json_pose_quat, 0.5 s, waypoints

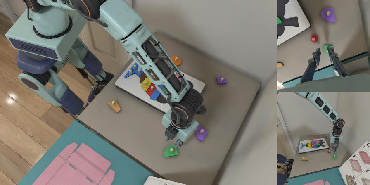R 592 -240 814, 0 1 -100, 89 -45 -1, 30. Base. Camera 563 -558 1634, -16 49 -86, 95 31 0
{"arm": {"position": [0.592, -0.240, 0.814], "rotation": [0.003, -0.850, -0.526, 0.000], "gripper": 0.030}, "base": [0.000, 0.000, 0.000]}

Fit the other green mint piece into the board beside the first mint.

{"arm": {"position": [0.600, -0.259, 0.798], "rotation": [0.000, -0.867, -0.499, 0.000]}}
